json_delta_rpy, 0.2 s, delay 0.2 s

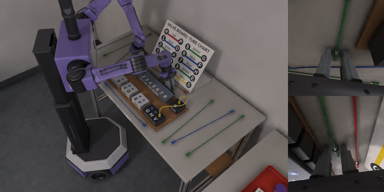R 575 -47 837, 20 -34 -92, 87 50 0, 23. L 373 297 837, -18 35 -92, -88 -47 -1, 23. Base. Camera 296 -1138 2045, 6 65 -76, 99 -11 -2

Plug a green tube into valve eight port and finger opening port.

{"right": {"grip": 0.00}, "left": {"grip": 0.00}}
